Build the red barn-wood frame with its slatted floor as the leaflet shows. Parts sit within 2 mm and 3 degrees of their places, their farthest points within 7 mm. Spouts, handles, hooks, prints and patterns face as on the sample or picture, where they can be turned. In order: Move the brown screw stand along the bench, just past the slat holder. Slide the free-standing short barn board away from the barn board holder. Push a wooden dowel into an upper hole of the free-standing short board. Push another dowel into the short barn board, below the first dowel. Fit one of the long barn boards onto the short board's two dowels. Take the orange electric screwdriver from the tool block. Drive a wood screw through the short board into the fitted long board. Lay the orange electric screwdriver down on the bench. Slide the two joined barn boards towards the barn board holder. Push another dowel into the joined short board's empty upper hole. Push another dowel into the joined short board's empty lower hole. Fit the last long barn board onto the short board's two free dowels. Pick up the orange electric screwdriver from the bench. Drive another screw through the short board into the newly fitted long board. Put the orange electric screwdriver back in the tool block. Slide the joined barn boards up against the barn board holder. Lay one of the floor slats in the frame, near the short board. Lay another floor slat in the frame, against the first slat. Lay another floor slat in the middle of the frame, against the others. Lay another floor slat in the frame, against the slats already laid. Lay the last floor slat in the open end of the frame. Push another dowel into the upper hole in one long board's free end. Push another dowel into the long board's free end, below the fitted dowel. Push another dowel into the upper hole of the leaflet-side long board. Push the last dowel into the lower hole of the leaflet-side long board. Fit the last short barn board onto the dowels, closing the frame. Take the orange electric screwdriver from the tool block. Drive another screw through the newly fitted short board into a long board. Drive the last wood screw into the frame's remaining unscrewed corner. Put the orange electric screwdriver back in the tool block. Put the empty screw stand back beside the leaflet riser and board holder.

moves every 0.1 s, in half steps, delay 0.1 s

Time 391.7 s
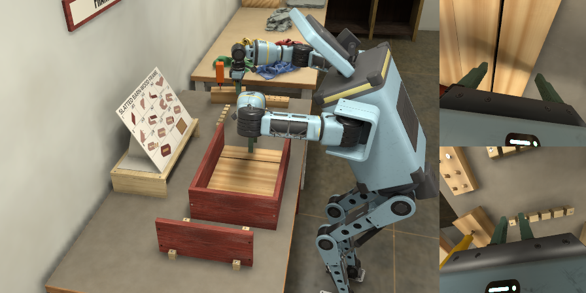C533 R517750758500600500476500403024e594700752 L530767655496598483523517596101e522697589

hold
hold
hold
R502502502502504500495 L500498490500500500460
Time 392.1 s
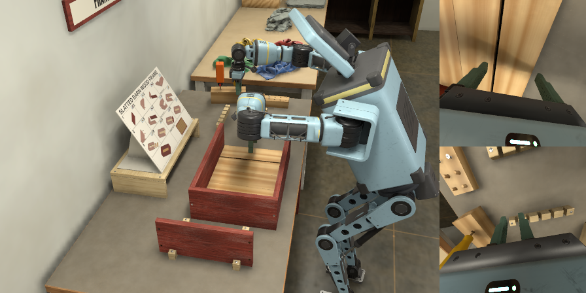C533 R517750758500600500476500403024e594700752 L530767655496598483523517596101e522698589

R504502501502508500500 L500494476500500500460
R511504504504516499500 L501488455502498500460
R515506506508522499500 L504484435504500499467
R521506507510528498500 L504480414504500499500
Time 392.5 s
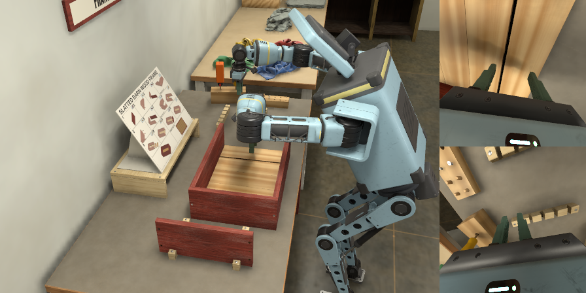C533 R519750759501600503467503406019e595700753 L530765648496599484523516596061e521697583

R524506508510532500500 L502476402504500499500
R526508510512534500500 L504474398504500499500
R526510510512534500500 L504476398504500497500
R524508510512532502500 L504476400504500497500
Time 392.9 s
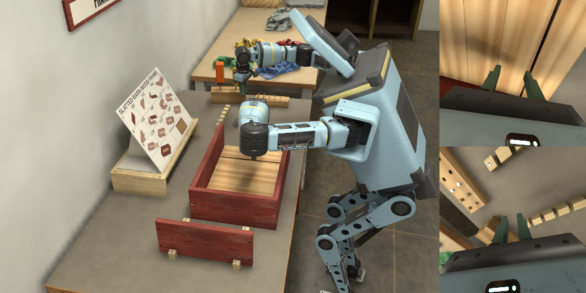C533 R524752760502599511446511417019e599701757 L531760627497599488523513596050e523695560

R524508510511534502500 L504474398504500499500e548490385
R524508510511534504500 L503474396504500499500e559492387
R524508510513532504500 L503476396e566496394
R526508510513532504500 L505476396502500498500
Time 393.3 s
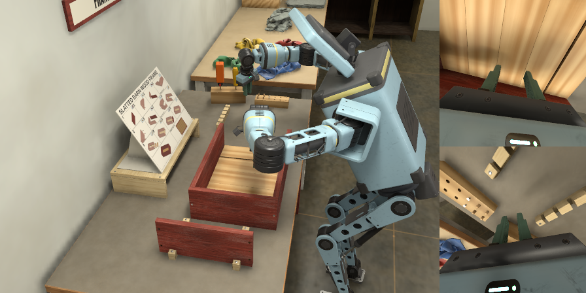C533 R529754763504598519426516435019e603702760 L531755604498600491523509597050e533694535

R524502510513534506500 L504474400504500499500
R526508510513534506500 L504476398504498499500
R524508510513532506500 L504476398504498499500
R524508508513532506500 L504476398
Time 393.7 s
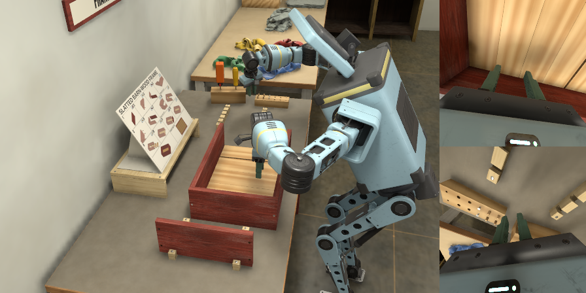C533 R535755765506596528411518457019e607703763 L532749582498600495523505597050e553696513

R524508510513532508500 L503476396502500498500
R524508510513532508500 L504474398504500497500
R526508510514532510500 L504474400504500499500
R524506510514530510500 L504480410502500500500e576526480
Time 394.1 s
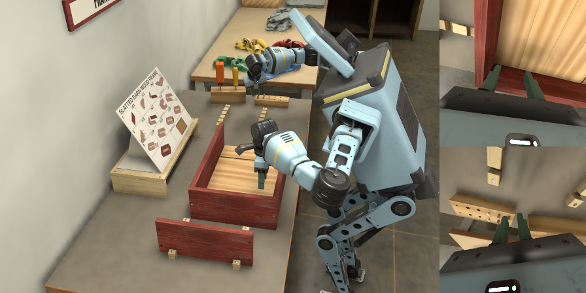C533 R540757767508593536403515482019e610704765 L532743559500600498523502597050e575701500

R524508510512530510500 L504484424502500500500
R524508508514530512500 L502488447
R524508510514530512500 L501492469
R520506509512526510500 L500496488500500500500
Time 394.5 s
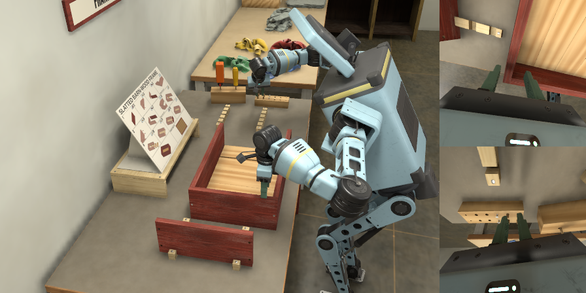C533 R545759769509589544400507506019e614706767 L533740545500600500523500597050e589706496

R517504507510522509500
R513504504507514507500
R507502503505508503500 L500500500
R504502501502504502500
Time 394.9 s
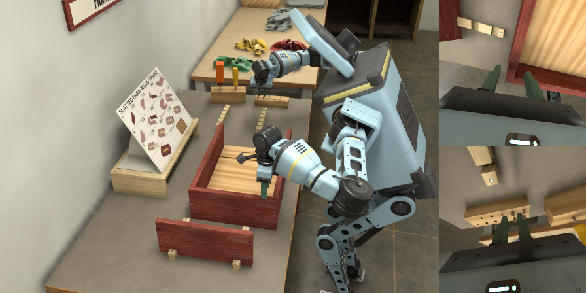C533 R549760770510587548402500521019e616707768 L533740544500600500523500597050e590706496

hold
R500500500
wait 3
L498500500
hold
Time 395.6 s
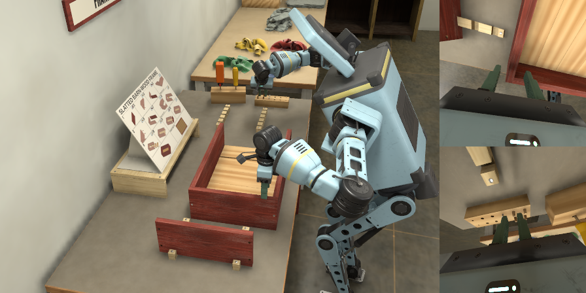C533 R549760771511587549402500522019e616707768 L533740544500600500523500597050e590706496

hold
hold
L500510500
L500522500
L502540500500502498500
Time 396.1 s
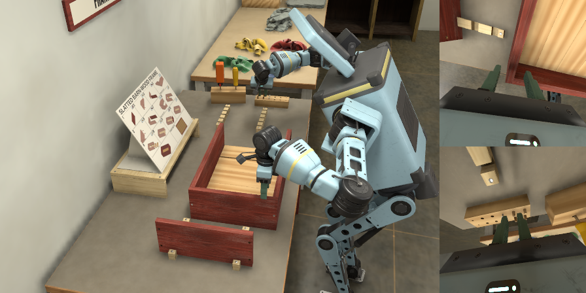C533 R549760771511587549402500522019e616707768 L532741544500600500523500597050e590706496

L502556500
L502566500e512508500
L500572500
L498566500
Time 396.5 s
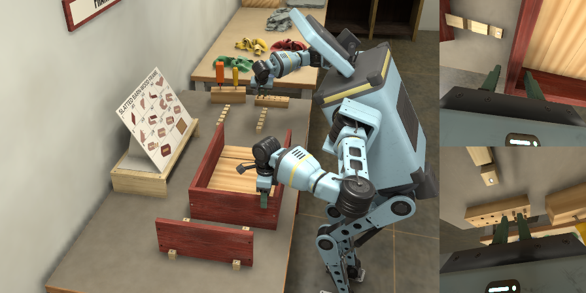C533 R549760771511587549402500522019e616707768 L533752544501600500524500597050e592707495

L500554500
L500534500
L500518500
L500508500
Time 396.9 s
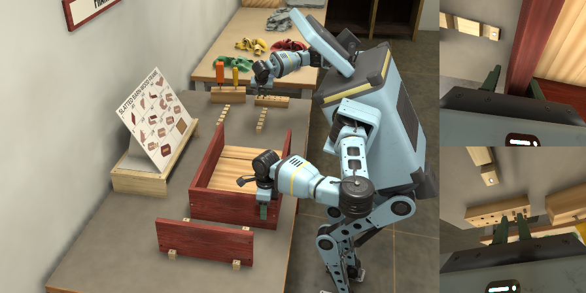C533 R549760771511587549402500522019e616707768 L533764544501600500524500597050e593706495

hold
hold
L500500500498500500460
L500500500498500500460
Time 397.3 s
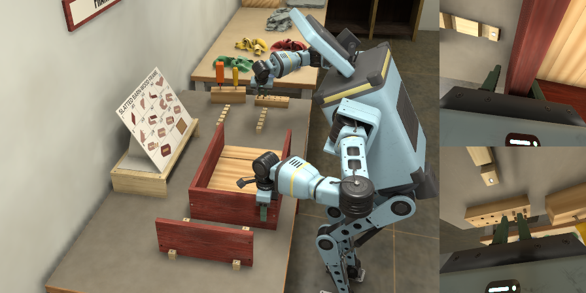C533 R549760771511587549402500522019e616707768 L533765544500600500524500597049e593706495

L500500500500500500460
L500500500502500500472
hold
L500500500500500500500
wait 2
R501502504
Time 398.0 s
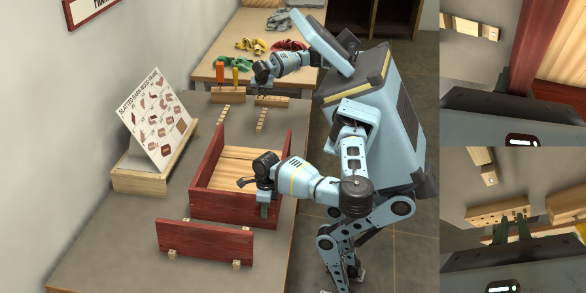C533 R549760771511587549402500522019e616707768 L533765544500600500524500597019e593706495

R502506510
R503514518
R506520525
R507522529500502500500
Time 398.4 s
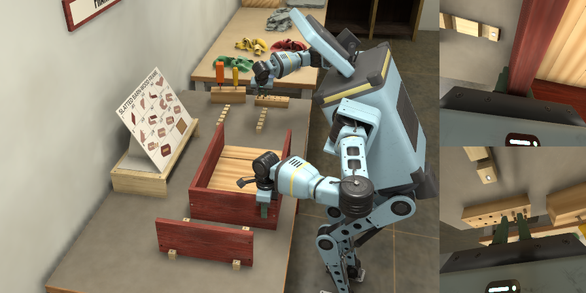C533 R549762773511587549402500522019e617708768 L533765544500600500524500597019e593706495

R506524527e505500503
R503522518
R501518508
R500514502
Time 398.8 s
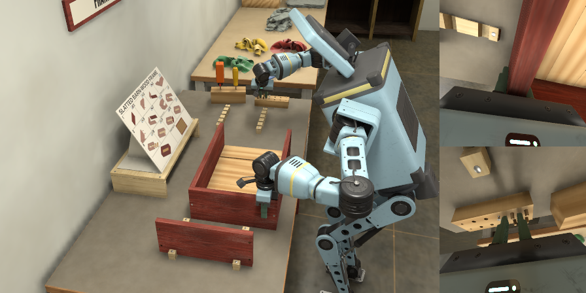C533 R551767778511587549403500523019e619708769 L533765544500600500524500597019e593706495

R500510500
hold
R500504500500500500481
hold
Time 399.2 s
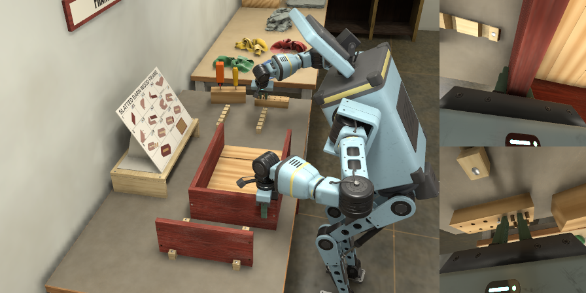C533 R551768779511587549403500523019e619709769 L533765544500600500524500597019e593706495

hold
hold
hold
hold
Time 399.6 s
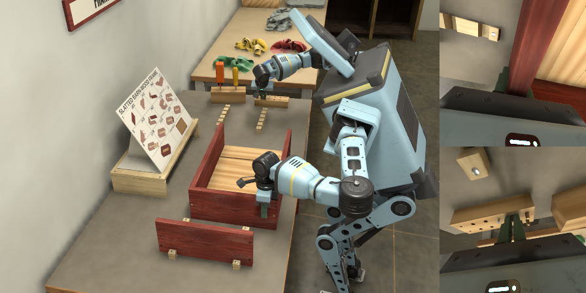C533 R551768779511586549403499523006e619709769 L533765544500600500524500597019e593706495

hold
R500498500
R500492500
R500480500
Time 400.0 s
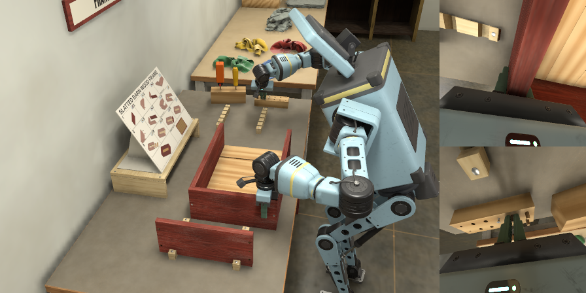C533 R550768779511587549403500523006e619709769 L533765544500600500524500597019e593706495

R502472498
R502468489494500501500
R504468475488500502500
R510474452480500503500
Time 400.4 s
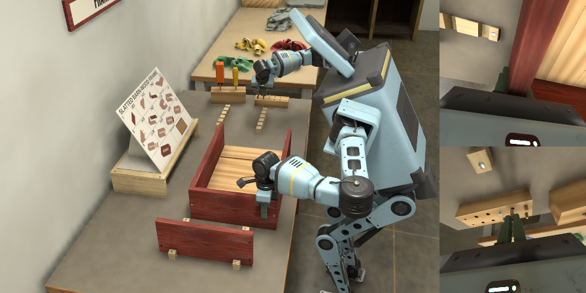C533 R551761777510588546403499523006e620707770 L533765544500600500524500597019e593706495

R516482426473500506500
R518488414465500508500
R519490408463502508500
R519488406461502508500e519500507
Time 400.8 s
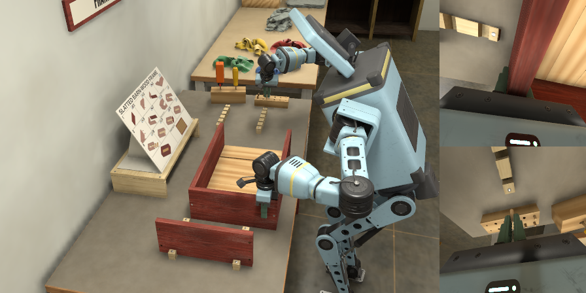C533 R554758761505596526403499523006e624707771 L533765544500600500524500597019e593706495

R519488406461500508500
R519488404461500508500
R519490404461500508500
R519490404461500508500
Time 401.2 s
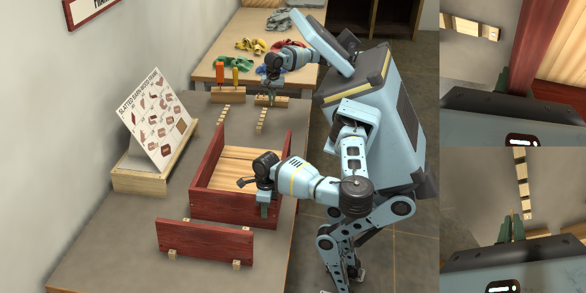C533 R558755740499600498403499523006e628708773 L533765544500600500524500597019e593706495

R519488404461500508500
R519488404461502508500e523510506
R519490404461502508500
R519490406461500508500
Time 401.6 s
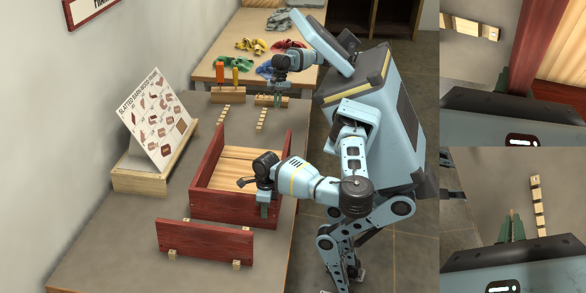C533 R562752719492595470403499524006e633710774 L533765544500600500524500597019e593706495

R521488405461500508500
R521486403461500508500
R519486406461500508500
R519486406461500508500
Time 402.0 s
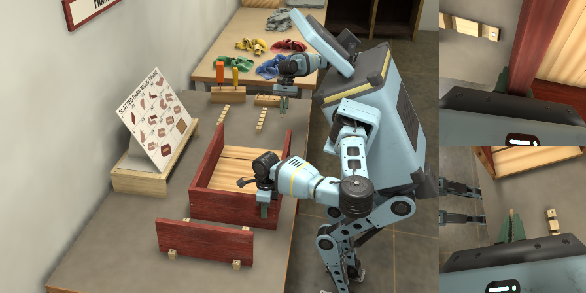C533 R567750697486582444403500524006e636715774 L533765544500600500524500597019e593706495

R519486408461500508500e505526495
R521486405461500510500
R520488412463500510500
R515492431471500507500
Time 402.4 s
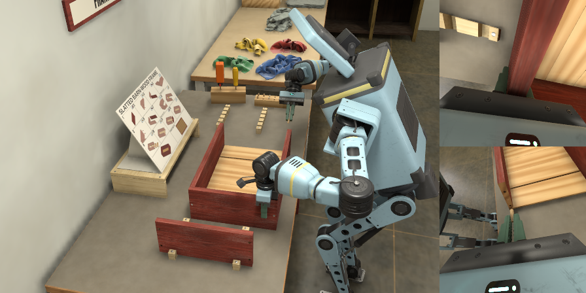C533 R571747677481561423403500524006e637722773 L533765544500600500524500597019e593706495

R510494452478500504500
R506498475
R503500493
hold
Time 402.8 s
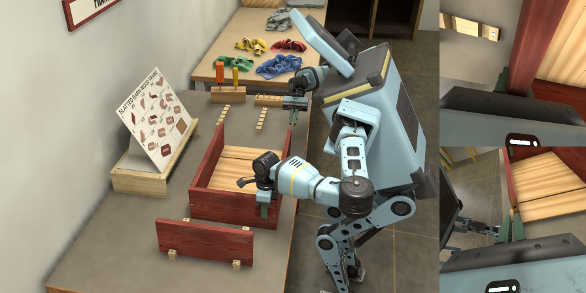C533 R573746668479550416403501524006e636728771 L533765544500600500524500597019e593706495

hold
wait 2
R498504498
R495508495
R494516489
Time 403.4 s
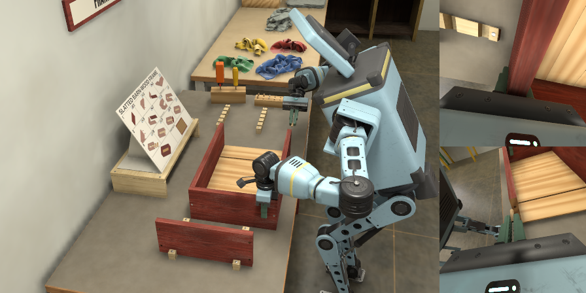C533 R572746668479550416403500524006e636728770 L533765544500600500524500597019e593706495

R491522483
R489524482
R489524484500500502500
R492518489
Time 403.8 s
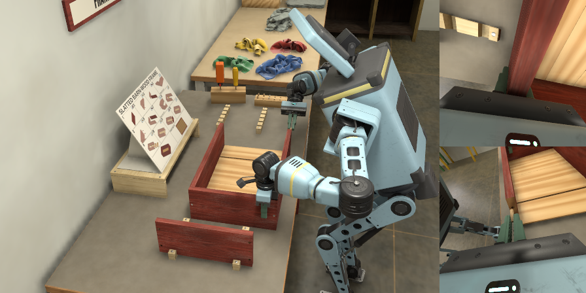C533 R570751664479550416403500524006e633731768 L533765544500600500524500597019e593706495

R495510493
R497504496
R500502498
R499500496
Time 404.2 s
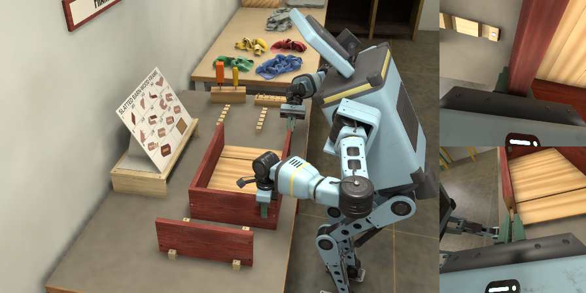C533 R569753663479550416403500524006e632733767 L533765544500600500524500597019e593706495

R499500494
R497500492
R496500490
R498500490e489496498
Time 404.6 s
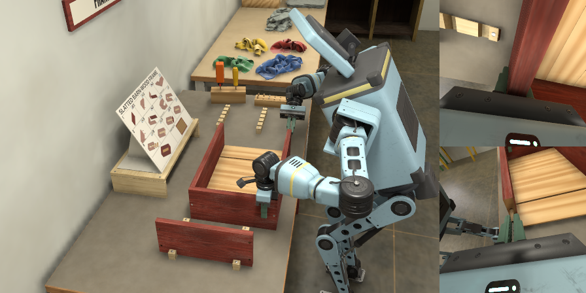C533 R569753661479550416403500524006e630734767 L533765544500600500524500597019e593706495

R499500492
hold
R499500496
hold
hold
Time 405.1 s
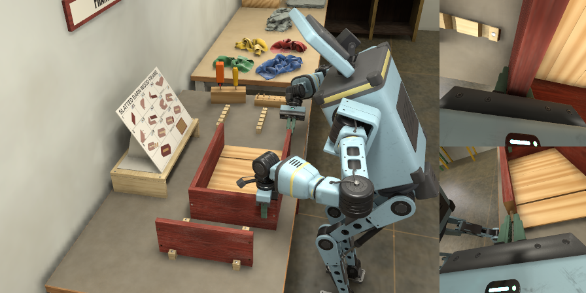C533 R569753660479550416403500524006e629733766 L533765544500600500524500597019e593706495

R500500498498500500500
hold
hold
R499500496
R499500492
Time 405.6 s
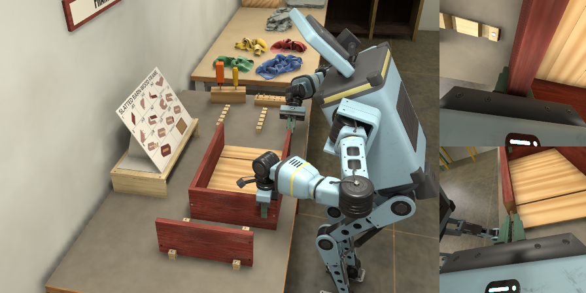C533 R569753660479550416403500524006e629733766 L533765544500600500524500597019e593706495

R498500490
R498500490
R499500494
R500500500500500500510
